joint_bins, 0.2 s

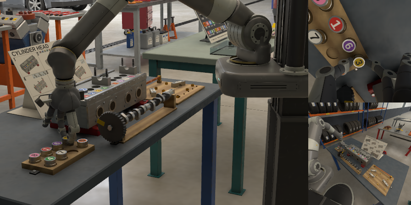R joints -23 53 -14 86 -1 49 48, 675 136 44, 3 -4 -100, 57 -82 5, 29, tips 0 -29 175, 30 121 161, 0 23 177, -30 120 162. Torso joints 806. Base. Camera 327 1646 614, 3 -96 -29, -100 -3 -1

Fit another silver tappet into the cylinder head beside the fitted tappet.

128 127 128 128 128 129 128 21 128 140 121 128 122 132 128 113 116 128 123 132 128 128 128 128
